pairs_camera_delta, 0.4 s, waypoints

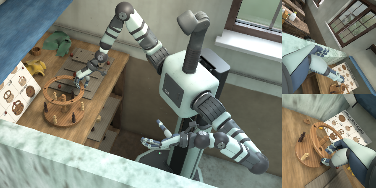R -319 -41 1940, -14 80 58, -94 9 -34, 17, tips 12 25 104, 19 54 105, 6 55 106, -8 36 46. L 40 145 1413, -79 -55 28, 62 -68 39, 81, tips 13 10 103, 18 -89 104, 3 -89 105, -11 -90 102. Base. Camera 1553, 9 -69 -72

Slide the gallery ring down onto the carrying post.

R: position x=-1 y=+35 z=+16 rotation rx=+0.9 ry=-5.9 rz=-5.5 grip=-14 thumb thumb_x=+1 thumb_y=+18 thumb_z=-6 index index_x=-1 index_y=-10 index_z=-3 middle middle_x=+0 middle_y=-11 middle_z=-4 ring ring_x=+0 ring_y=+0 ring_z=+0 | L: rotation rx=+0.0 ry=-0.1 rz=+0.0 | base forward=+0 left=+0 turn_left=+0.0
